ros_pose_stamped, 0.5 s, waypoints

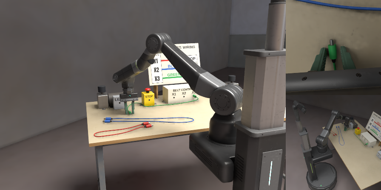R 612 323 13, -15 0 -99, 4 100 0, 30. Base. Camera -822 598 509, 94 -24 -26, -25 -97 -3
pose: {position: {x: 0.6124, y: 0.3233, z: 0.0134}, orientation: {x: -0.018, y: -0.997, z: 0.000, w: 0.075}}
gripper: {position: 0.0304}
base: {forward: 0.0000, left: 0.0000, turn_left: 0.000}

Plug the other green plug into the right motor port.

pose: {position: {x: 0.6126, y: 0.3231, z: 0.0134}, orientation: {x: -0.018, y: -0.997, z: -0.004, w: 0.076}}
gripper: {position: 0.0004}
